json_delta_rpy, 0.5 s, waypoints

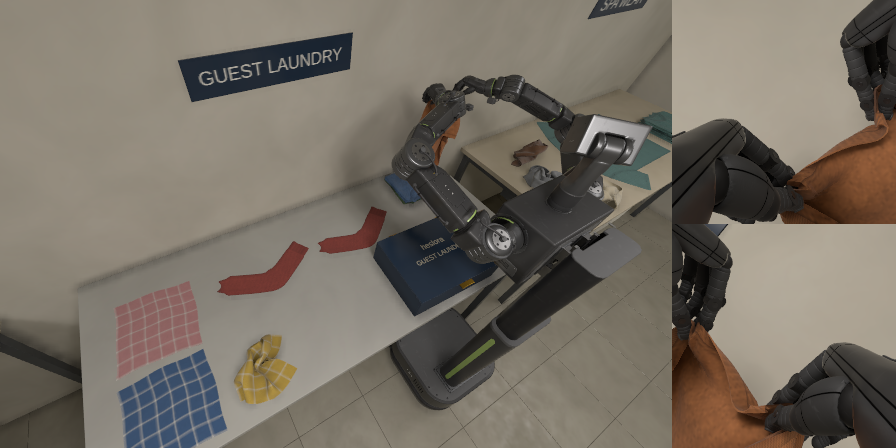R 635 -163 534, 53 27 -81, 76 27 59, 0, tips 13 37 105, 19 45 106, 3 43 107, -11 38 103, -23 40 92. L 635 -47 536, 54 -25 -80, -77 25 -59, 0, tips 12 -35 105, 18 -45 106, 4 -43 106, -10 -38 103, -24 -40 91. Base. Camera -134 838 1116, 54 -34 -77, -49 -87 5

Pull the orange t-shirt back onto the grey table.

{"right": {"position": {"x": 0.1, "y": 0.1, "z": 6.0}, "thumb": {"thumb_x": 7.6, "thumb_y": 47.6, "thumb_z": -34.4}, "index": {"index_x": -4.4, "index_y": -29.8, "index_z": -17.2}, "middle": {"middle_x": 1.2, "middle_y": -15.9, "middle_z": -9.3}, "ring": {"ring_x": 0.0, "ring_y": -0.1, "ring_z": -0.1}, "little": {"little_x": 0.0, "little_y": -0.1, "little_z": 0.0}}, "left": {"position": {"x": 0.2, "y": 0.7, "z": 5.9}, "thumb": {"thumb_x": 7.6, "thumb_y": -45.3, "thumb_z": -33.4}, "index": {"index_x": -3.6, "index_y": 27.0, "index_z": -15.3}, "middle": {"middle_x": 0.7, "middle_y": 14.5, "middle_z": -8.7}, "ring": {"ring_x": 0.0, "ring_y": -0.4, "ring_z": -0.4}, "little": {"little_x": 0.1, "little_y": 0.0, "little_z": 0.0}}, "base": {"forward": -0.1, "left": 0.1, "turn_left": 0.0}}
